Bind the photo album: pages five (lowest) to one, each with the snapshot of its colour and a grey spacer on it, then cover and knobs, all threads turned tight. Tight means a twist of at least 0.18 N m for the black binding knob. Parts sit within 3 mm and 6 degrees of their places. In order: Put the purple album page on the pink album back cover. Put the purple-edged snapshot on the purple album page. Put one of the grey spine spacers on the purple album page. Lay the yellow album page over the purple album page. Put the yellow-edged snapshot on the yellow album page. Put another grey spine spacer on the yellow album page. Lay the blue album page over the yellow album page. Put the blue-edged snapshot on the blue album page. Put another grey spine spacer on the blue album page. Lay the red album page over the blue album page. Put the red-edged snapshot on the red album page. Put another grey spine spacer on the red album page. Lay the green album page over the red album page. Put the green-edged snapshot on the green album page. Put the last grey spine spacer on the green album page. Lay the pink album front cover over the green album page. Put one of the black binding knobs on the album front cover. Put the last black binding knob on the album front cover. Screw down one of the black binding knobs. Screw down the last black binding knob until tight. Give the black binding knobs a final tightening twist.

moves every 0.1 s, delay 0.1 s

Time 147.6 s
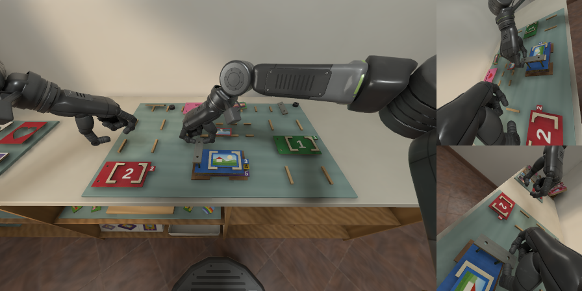C549 R491584328500600500400500501011t518529607i518564608m506545563r490542556l478542551e584527296 L440568319500600500423500436018t517476606i517430607m507457574r491460566l479461560e372544249 E500536

R501499499500500500500
hold
R501501499499499500500
R501502499498499500500
R501504499
R501504499498500500500
R501504499
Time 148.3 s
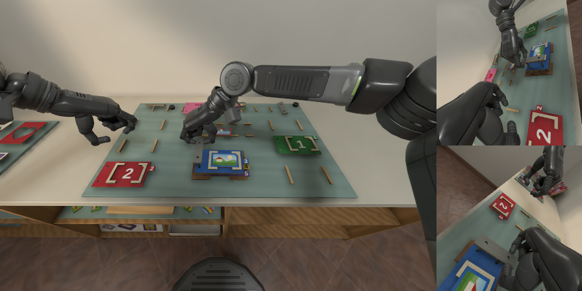C549 R491585328500600498400500501011t518529607i518564608m506545563r490542556l478542551e584528297 L440568319500600500423500436018t517476606i517430607m507457574r491460566l479461560e372544249 E500536

R501502499
R501502499
R501502499
R501504499
R501504499
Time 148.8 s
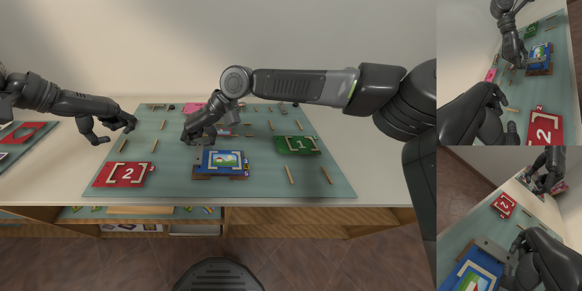C549 R491587328500600497400500501011t518529607i518564608m506545563r490542556l478542551e584529297 L440568319500600500423500436018t517476606i517430607m507457574r491460566l479461560e372544249 E500536

hold
hold
hold
R501504499
R501510499
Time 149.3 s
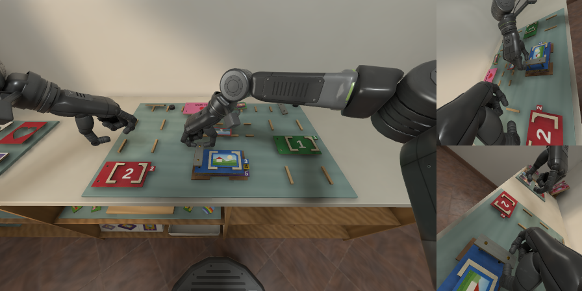C549 R491589328500600497400500501011t518529607i518564608m506545563r490542556l478542551e584530298 L440568319500600500423500436018t517476606i517430607m507457574r491460566l479461560e372544249 E500536

R501515499
R501515499e497504502
R501511499e497504502
R501507499t499503499i501495498r500501500e499503501
Rt500501499i501498499
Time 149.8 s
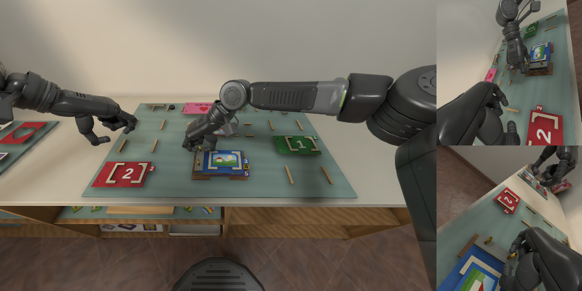C549 R491595328500600497400500501011t517529607i518564608m506545563r490542556l478542551e584533298 L440568319500600500423500436018t517476606i517430607m507457574r491460566l479461560e372544249 E500536

R501501500t500499500i500501500r500499500
Rt500498500r500499500
Rt500497500i499502500
Rt500497500i500503500
Rt499496500i499505500m500499503r500499502l500499501
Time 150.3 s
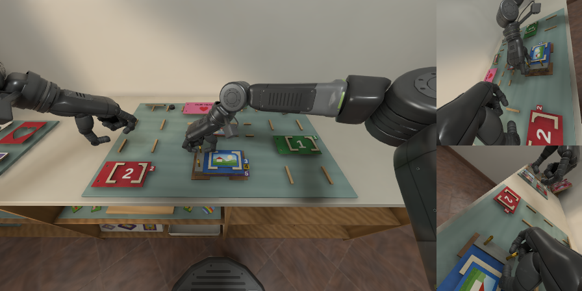C549 R491596328500600497400500501015t517526607i517566608m506545563r490542556l478542550e583533298 L440568318500600500423500436018t517476606i517430607m507457574r491460566l479461560e372544249 E500536

Rm500499506r500499506l501498505
Rt500499500l500499504
Rm500500506l501499505
Rm500500505r500500502l501499504
Rm500499505r500500502
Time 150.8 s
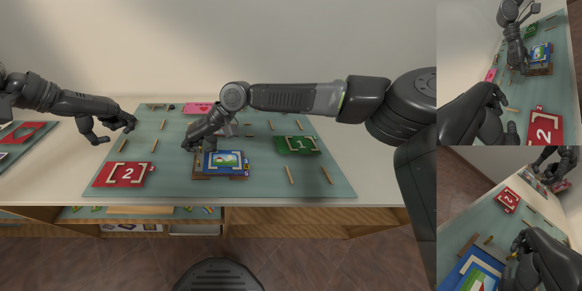C549 R491596328500600497400500501018t517524606i517570608m506544571r490541562l479540557e583533298 L440568318500600500423500436018t517476606i517430607m507457574r491460566l479461560e372544249 E500536

Rr500500502l500499502
Rr500500502
Rr500500502l500500501
hold
Lt501501501i500499502m500500501
Lt501506509i500492511m499499512
Lt502518517i501478517m498487534
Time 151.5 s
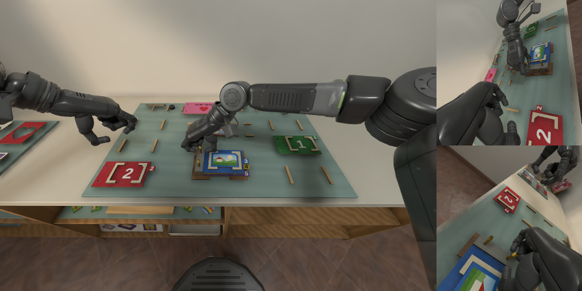C549 R491596328500600497400500501018t517524606i517570608m506543574r490541566l478539559e583533298 L440568318500600500423500436019t517477607i517429609m507457575r491460566l479461560e372544249 E500536

Lt499528515i503470513m499456546
Lt500528507i506476504m501443535
Lt498516500i506489499m502455514
Lt498508498i504497499m501476501
Lt498503499
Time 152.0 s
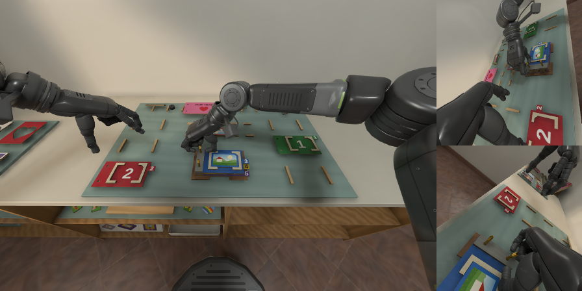C549 R491596328500600497400500501018t517524606i517570608m506543574r490541566l478539559e583533298 L440568318500600500423500436096t516510623i523397625m506397625r491460566l479461560e372544249 E500536

hold
Lm500499500
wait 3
R501494499 L500501498500496500500t500498501i500499500m500503500
R501487499 L498503497500492500500m500502501
R501476499 L496508494500486500500m500501500
R503469498 L495512492500480501500i500499500
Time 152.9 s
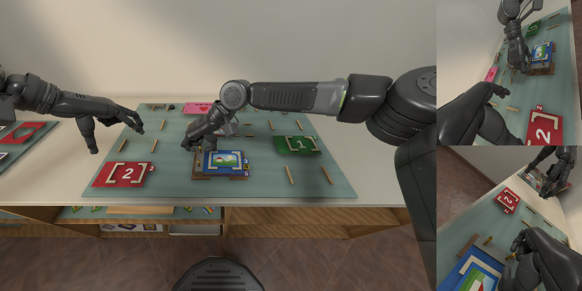C549 R491593328500600497400500501018t517524606i517570608m506543574r490541566l478539559e584531298 L439569318501600500427500431096t515511623i524397625m506395626r491460566l479461560e371545247 E500536

R513466497501503500500e511481491 L493517490500474501500
R527467495501506500500e523478485 L492522490501470500500
R542471494500510500500e537479478 L492526489501468500500
R550476493500512500500e543484474 L492527489500468500500
R555480493500513500500e546488470 L492527490500470500500
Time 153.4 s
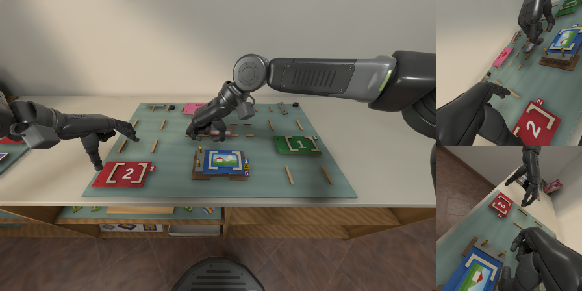C549 R499580327500600498400500508018t517524606i517570608m506543574r490541566l478539559e592524293 L436578315500600501460501409096t515510624i524397625m506395625r491460566l479461560e370547240 E500536

R556481492501513500500e544490467 L493523492500474500500
R556483492500514500500e544494464 L495519494500481500500
R555484492500514500500e541498463 L497512496500488500500
R556486492500514499500e539502462 L499505497500494500500
R557488491500513499500e537506461 L500501498
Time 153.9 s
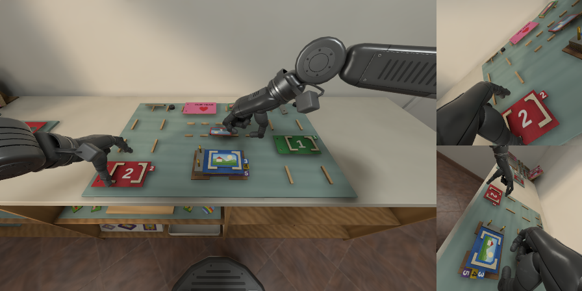C549 R528570324499600499405499532018t517524606i517570608m506543574r490541566l478539559e618520272 L432589311500600500498500400096t515510624i524397625m506395625r491460566l479461560e369549238 E500536

R558491491500513499500e535510460 L501499499500499501500
R558493492500514499500e532512459
R557496493501514499500e529515459
R556497492501514499500
R549499493500512500500
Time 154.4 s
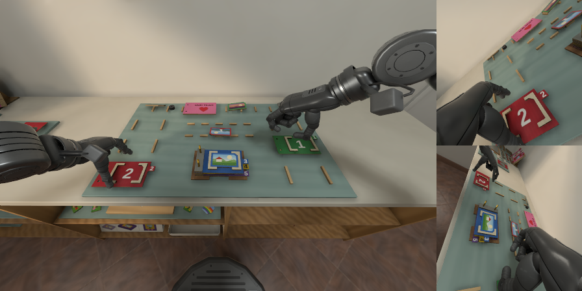C549 R553567320500600500414500551018t517524606i517570608m506543574r490541566l478539559e630525256 L432590311500600500499500400096t515510624i524397625m506395625r491460566l479461560e369549239 E500536

R542500493500510500500
R531501495500507499500
R522501497500505499500
R511500498500503499500
hold
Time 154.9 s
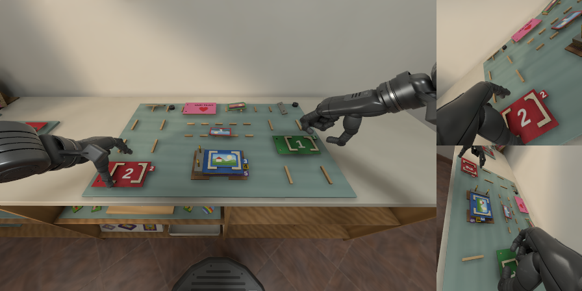C549 R572568318500600500423500564018t517524606i517570608m506543574r490541566l478539559e638534243 L432590311500600500499500400096t515510624i524397625m506395625r491460566l479461560e369549239 E500536

hold
hold
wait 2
R499499499
hold
hold
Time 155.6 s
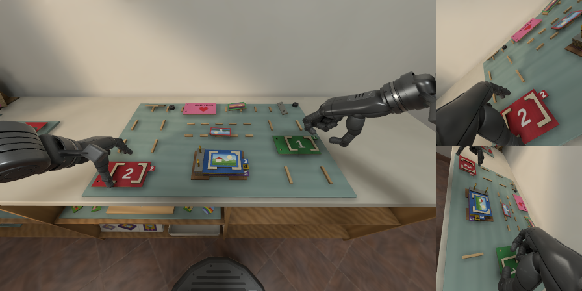C549 R572568318500600500424500565018t517524606i517570608m506543574r490541566l478539559e638534243 L432590311500600500499500400096t515510624i524397625m506395625r491460566l479461560e369549239 E500536

hold
L500506499
L499513499
L499519499
L499520499
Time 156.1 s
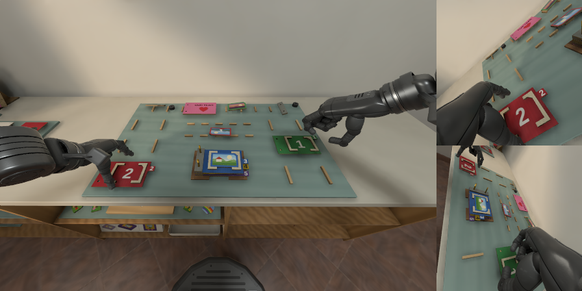C549 R572568318500600500424500565018t517524606i517570608m506543574r490541566l478539559e638534243 L432594311499600500499500400096t515510624i524397625m506395625r491460566l479461560e368550238 E500536

L500516499
L500512499
hold
hold
hold
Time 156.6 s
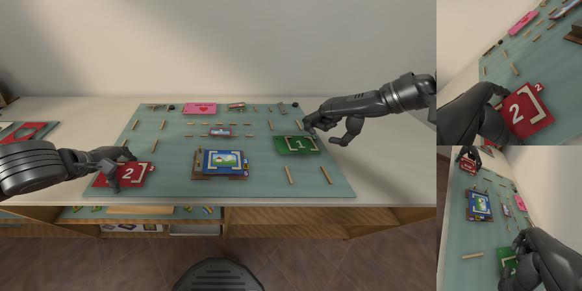C549 R572568318500600500424500565018t517524606i517570608m506543574r490541566l478539559e638534243 L432599311499600500499500400096t515510624i524397625m506395625r491460566l479461560e368551238 E500536

Lt500498500i500501500m500504500
Lt500496501i500503500m500506500
Lt500493501i500502500
Lt500494500m500506500
Lt500499500i500494498m500506500
L500500499m500506500
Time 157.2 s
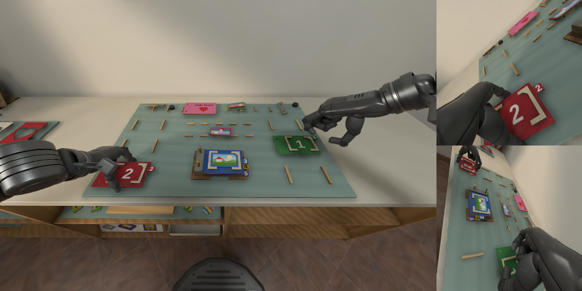C549 R572568318500600500424500565018t517524606i517570608m506543574r490541566l478539559e638534243 L432599311500600500499500400089t515506624i523402627m506402625r491460566l479461560e368551238 E500536

Lt500496501m500501501
Lt500489502i500498500m500502501r499500499l500500499
Lt500484502i500502501m500505501r499500497l501500497
Lt500482501i500504501m500508500
Lt499485501m500510500r500500497l501499497
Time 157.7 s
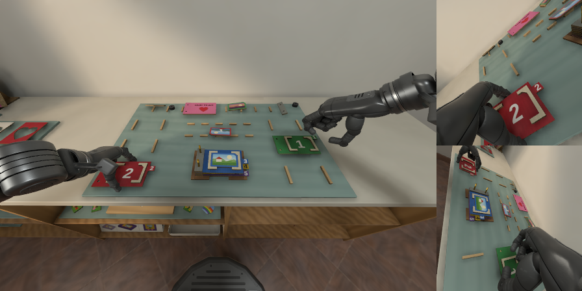C549 R572568318500600500424500565018t517524606i517570608m506543574r490541566l478539559e638534243 L432599311499600501499501400087t516503625i523400626m506403625r490460564l479461558e368551238 E500536

Lr500500497
Ll500500498
Lr500500497l500500498
hold
Lr500499497l500499498
L500498500
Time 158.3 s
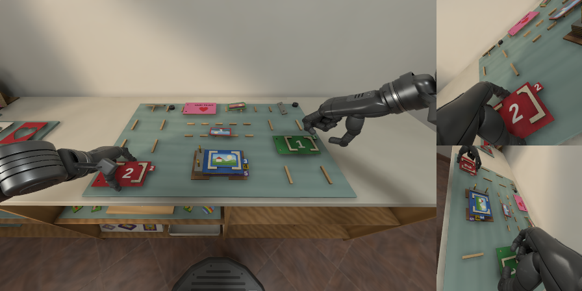C549 R572568318500600500424500565018t517524606i517570608m506543574r490541566l478539559e638534243 L432599311500600501499501400086t515503624i523401626m506403625r490460559l479460554e368551238 E500536

L500494500
L501491500r500499498l500499498
L503488499
L509487500
L518485502r500498499
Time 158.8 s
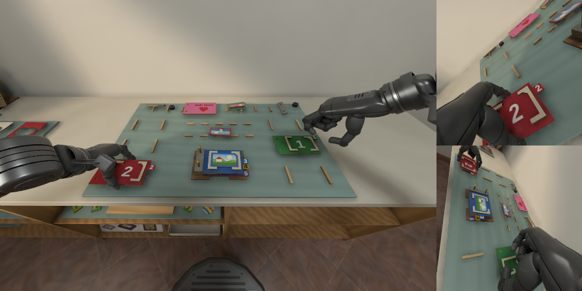C549 R572568318500600500424500565018t517524606i517570608m506543574r490541566l478539559e638534243 L433595311500600500499500400086t515503624i523401626m506403625r490458556l478458551e369550240 E500536

L530483503
L540480505
L547478505e522485555
L551476506e528480558
L552477506
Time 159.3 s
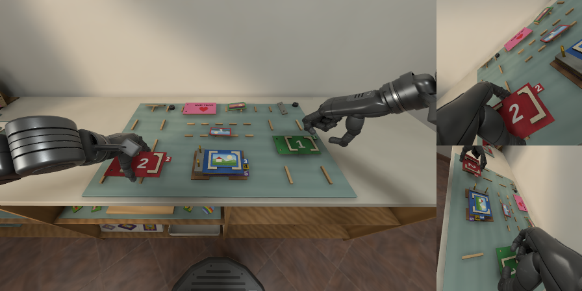C549 R572568318500600500424500565018t517524606i517570608m506543574r490541566l478539559e638534243 L449587313500600500499500400086t515503624i523401626m506403625r490457555l478458551e374547256 E500536

L553480506
L554484505500501499500
L556488506e548485547
L556492506e553486543
L556495506e553487538
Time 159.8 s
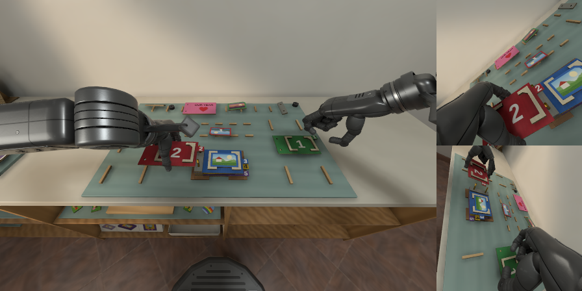C549 R572568318500600500424500565018t517524606i517570608m506543574r490541566l478539559e638534243 L478579317500600500499500400086t515503624i523401626m506403625r490457555l478458551e399537286 E500536

L555498506e554491533
L554501506e554493528
L548503505
L539504504
L528506503
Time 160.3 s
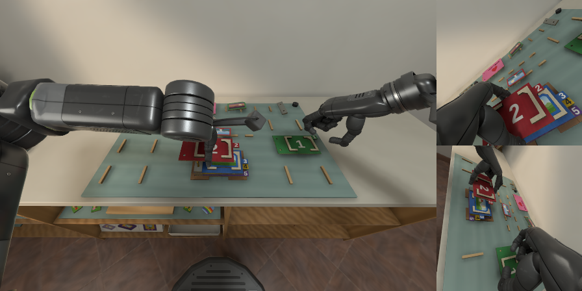C549 R572568317500600500424500565018t517524606i517570608m506543574r490541566l478539559e637534243 L503580320500600500499500400086t515503624i523401626m506403625r490457555l478458551e422534298 E500536

L515508501
L507507500
hold
hold
hold
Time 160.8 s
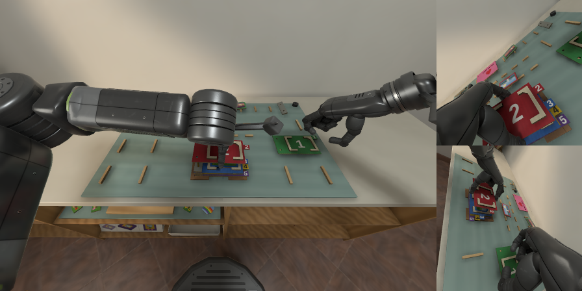C549 R572568317500600500424500565018t517524606i517570608m506543574r490541566l478539559e637534243 L507583320500600500499500400086t515503624i523401626m506403625r490457555l478458551e427535300 E500536

hold
hold
L498499499
hold
L498499499
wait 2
L499501499501500498500
L499503498502500496500
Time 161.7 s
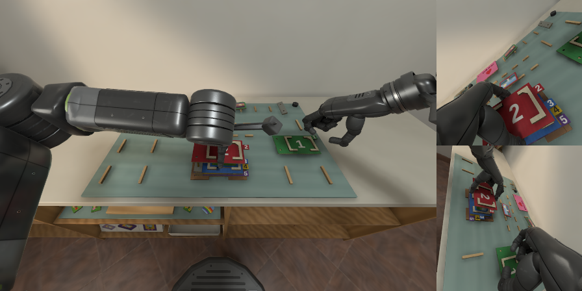C549 R572568317500600500424500565018t517524606i517570608m506543574r490541566l478539559e637534243 L507583320500600500498500400086t515503624i523401626m506403625r490457555l478458551e426536300 E500536

L498503498502500496500
L499502499
L499502499
L500503499
L499504499
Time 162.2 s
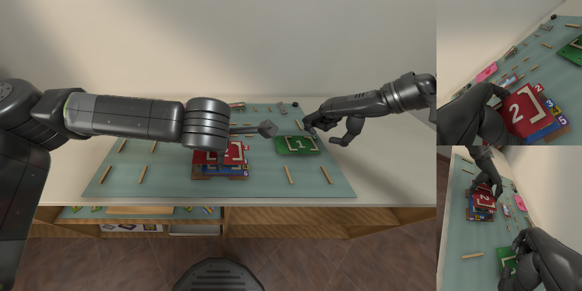C549 R572568317500600500424500565018t517524606i517570608m506543574r490541566l478539559e638534243 L507585320504600502499502400086t515503624i523401626m506403625r490457555l478458551e425538300 E500536

L499504499
hold
hold
hold
L499501499
L500502499
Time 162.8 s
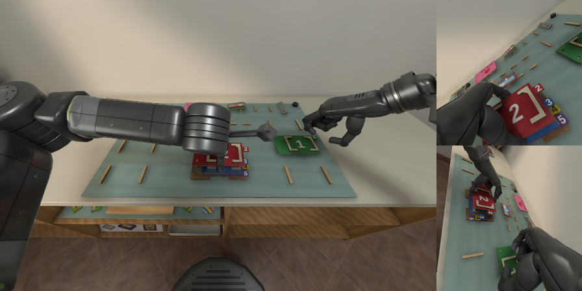C549 R572568317500600500424500565018t517524606i517570608m506543574r490541566l478539559e637534243 L507586320504600502499502400086t515503624i523401626m506403625r490457555l478458551e425538300 E500536

L500506499
L500507500
L499506499
hold
hold
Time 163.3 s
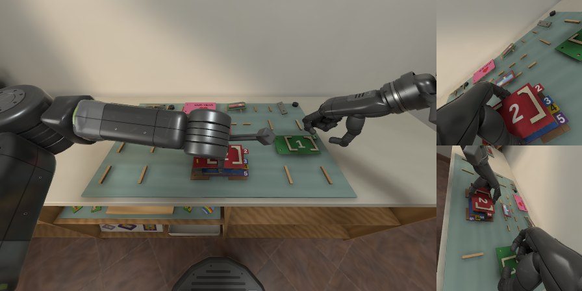C549 R572568317500600500424500565018t517524606i517570608m506543574r490541566l478539559e637534243 L507589320504600502499502400086t515503624i523401626m506403625r490457555l478458551e425540300 E500536

hold
L499504500
L499508500
L499510499
L499507499t500489501m501508500
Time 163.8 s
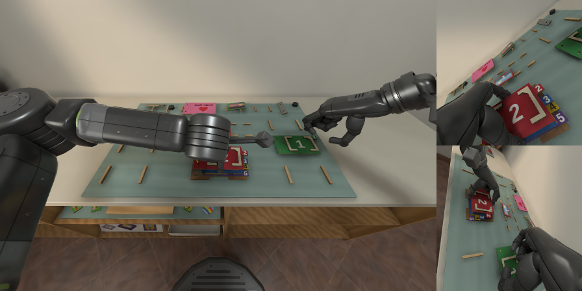C549 R572568317500600500424500565018t517524606i517570608m506543574r490541566l478539559e637534243 L507591320504600502499502400086t515503624i523401626m506403625r490457555l478458551e425541300 E500536

L499504499t500496500i500501500m500503500
Lt500501500i500499500m500499500
Li500498499m500498500
Lt500501500m500498500
Lt500501500m500497500
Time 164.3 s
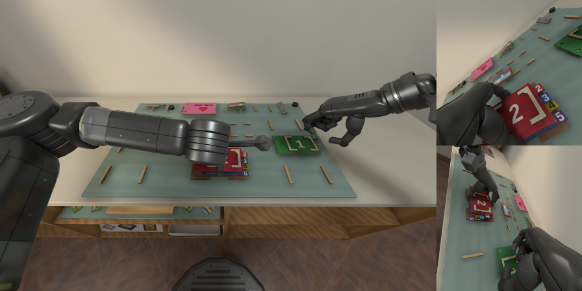C549 R572568317500600500424500565018t517524606i517570608m506543574r490541566l478539559e637534243 L507593320504600502499502400090t515506624i523401626m506401625r490457555l478458551e425543301 E500536

Lt500502500m500497500
Lt500502500i500497499
Li500496499
hold
Lt500499501
Lt500501500i500497499m500498500r500501502l500501501
Li500497499r500502506l501502505
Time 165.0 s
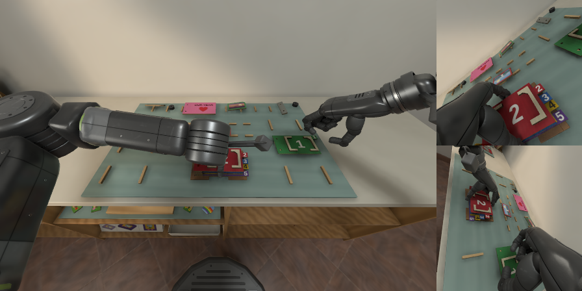C549 R572568317500600500424500565018t517524606i517570608m506543574r490541566l478539559e637534243 L507593320504600502499502400095t515508624i523398626m506398625r490457556l478458551e425543301 E500536

Lm500498500r500502504l500501504
Li501499500r500503504l500500504
Lr500501505l501501504
Ll501501504
Lr500499503
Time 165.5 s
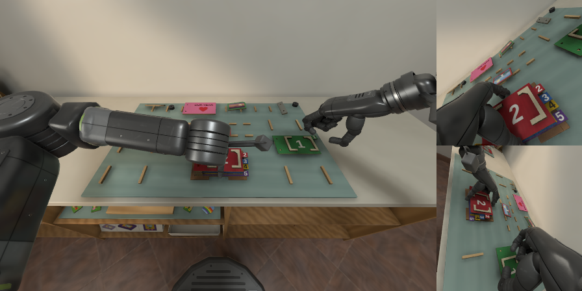C549 R572568317500600500424500565018t517524606i517570608m506543574r490541566l478539559e637534243 L507593320504600502499502400096t515510624i524397625m506396625r490460562l478460557e425543301 E500536

Lr500500502
hold
R496499501500501500500t499495500i499505500 L499496499
R491499504500504500500t498489504i498511503 L499490499e500492499
R482499510499507499500i498510504 L496482499501501500500e496487497
R472499516499511499500t499494503i499506503 L491475499500503500500
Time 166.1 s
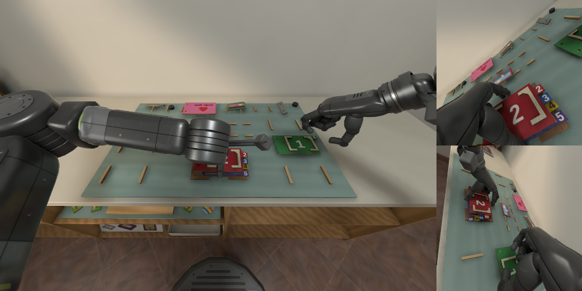C549 R570568319500600500426500567029t516516609i515578610m506543574r490541566l478539559e636532245 L507591320504600502498502400096t515510624i524397625m506396625r490460566l479461559e425540300 E500536

R463501521499515498500e478470532 L479473499500507500500
R455504526499519498500e470464538 L463473499499513500500
R451507529499520498500e461462543 L450474498500517501500
R449509530498521498500 L445474497500520501500
R450513530498521498500 L443476497500521501500
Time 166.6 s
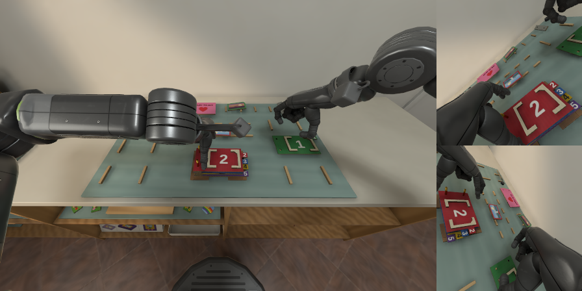C549 R551571331503600497447504584035t515513611i515581612m506543574r490541566l478539559e621516264 L492579320504600502481502402096t515510624i524397625m506396625r490460566l479461559e403537289 E500536

R451515530498521499500 L443478498499521501500
R451518530498521499500e439483543 L443481498499521501500
R451520530498521499500e435489541 L443483498500521502500
R452522530499521499500e434497538 L442487498500522502500
R454525528499520499500e436506534 L443490497500521502500
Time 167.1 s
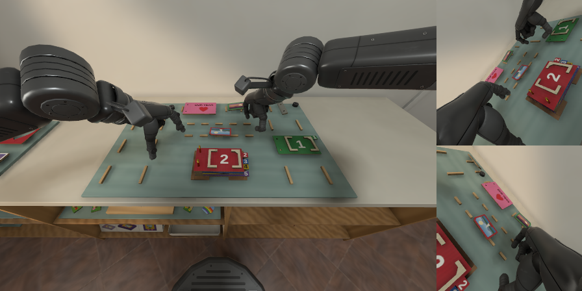C549 R528579345503600491478510597035t515513611i515581612m506543574r490541566l478539559e593509284 L465570319502600500448501414096t515510624i524397625m506396625r490460566l479461559e380542265 E500536

R458525526499519500500e439512530 L447494497500520501500
R463523523498516500500e450521526 L453497498501518501500
R471518519499513500500e465528522 L462499499501515501500
R480515513499509500500e477529518 L473500498500511502500
R489509507500506500500e487520511 L485499498500507501500
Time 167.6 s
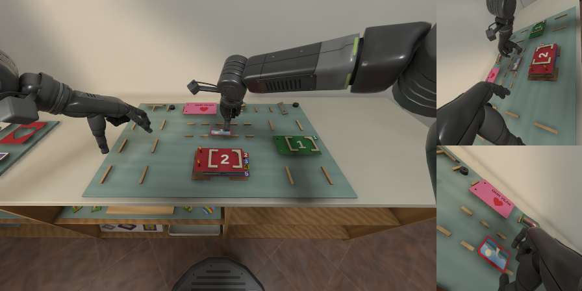C549 R511589356502599487504513599035t515513611i515581612m506543574r490541566l478539559e574516295 L444568319501600500427501432096t515510624i524397625m506396625r490460566l479461559e373546252 E500536

R496503503 L494499498
hold
hold
hold
hold
hold
